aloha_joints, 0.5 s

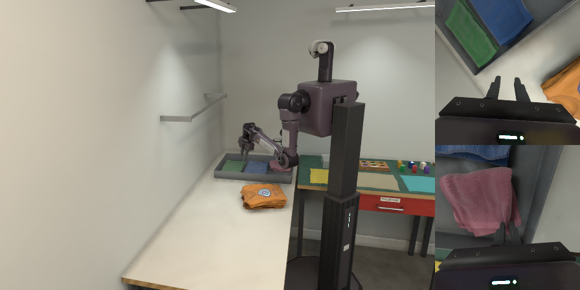R joints 43 16 -33 36 -61 -52 -164, 573 -231 854, 0 0 -100, 82 -57 0, 9. L joints -4 0 0 113 -5 -91 -84, 484 219 1011, 31 0 -95, -95 -2 -31, 30. Torso joints 910. Base. Camera -1078 1367 1713, 81 -50 -31, -53 -85 -4
[-0.066, 0.003, -0.002, 1.978, -0.089, -1.595, -1.464, 0.27, 0.757, 0.280, -0.571, 0.622, -1.065, -0.906, -2.860, 0.08, 0.910, 0.000, 0.000, 0.000]

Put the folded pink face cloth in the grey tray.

[-0.065, 0.002, -0.002, 1.976, -0.089, -1.595, -1.464, 0.27, 0.801, 0.244, -0.582, 0.490, -1.010, -0.869, -2.943, 0.04, 0.910, 0.000, 0.000, 0.000]
